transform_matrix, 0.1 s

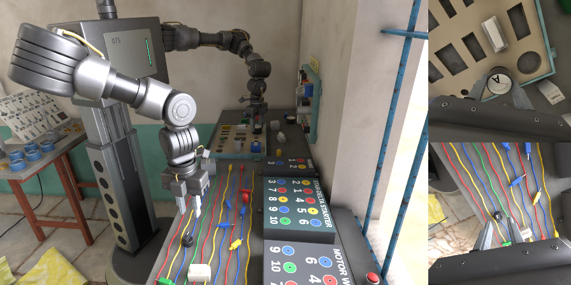R 519 -280 106, 0 0 -100, 99 14 0, 32. L 433 430 49, 0 0 -100, 34 94 0, 50. Base. Camera 872 -696 555, -48 77 -43, 87 49 -8
right matrix: -0.142 0.990 0.000 0.519 0.990 0.142 -0.003 -0.280 -0.003 -0.001 -1.000 0.106; gripper: 0.032
left matrix: -0.939 0.343 0.000 0.433 0.343 0.939 0.002 0.430 0.001 0.002 -1.000 0.049; gripper: 0.050
base: 0.000 0.000 0.000

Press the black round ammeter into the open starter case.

right matrix: -0.142 0.990 0.000 0.520 0.990 0.142 -0.003 -0.281 -0.002 -0.001 -1.000 0.106
left matrix: -0.939 0.343 0.000 0.433 0.343 0.939 0.003 0.430 0.001 0.003 -1.000 0.042; gripper: 0.040
